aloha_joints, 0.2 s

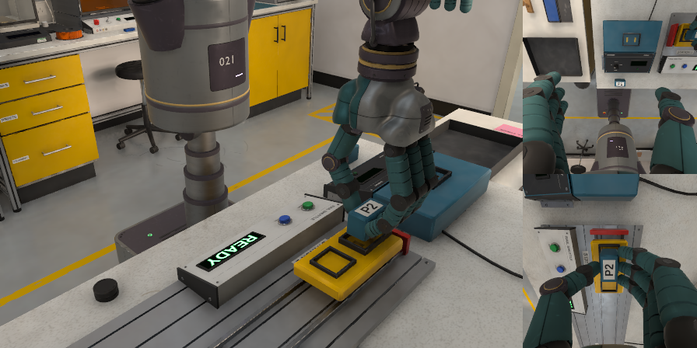R joints 5 68 -13 51 -9 58 -6, 891 -333 126, 0 0 -100, 100 1 0, 35, tips 0 -34 231, 37 29 234, 0 29 234, -37 28 234. L joints -23 41 -12 82 -13 63 110, 751 55 397, 0 0 -100, 0 -100 0, 202, tips 0 120 232, 37 -117 234, 0 -117 234, -37 -117 234. Torso joints 266. Camera 1235 -946 558, -62 63 -47, 72 70 -1
[-0.400, 0.723, -0.204, 1.430, -0.233, 1.093, 1.928, 1.00, 0.000, 0.120, 0.232, 0.037, -0.117, 0.234, 0.000, -0.117, 0.234, -0.037, -0.117, 0.234, 0.084, 1.189, -0.231, 0.887, -0.153, 1.013, -0.098, 0.17, 0.000, -0.034, 0.231, 0.037, 0.029, 0.234, 0.000, 0.029, 0.234, -0.037, 0.028, 0.234, 0.266]

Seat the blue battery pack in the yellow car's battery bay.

[-0.401, 0.722, -0.204, 1.431, -0.233, 1.093, 1.928, 1.00, 0.000, 0.120, 0.232, 0.037, -0.117, 0.234, 0.000, -0.117, 0.234, -0.037, -0.117, 0.234, 0.082, 1.188, -0.233, 0.902, -0.158, 0.994, -0.101, 0.10, 0.000, -0.020, 0.227, 0.037, 0.021, 0.232, 0.000, 0.022, 0.232, -0.037, 0.021, 0.232, 0.266]
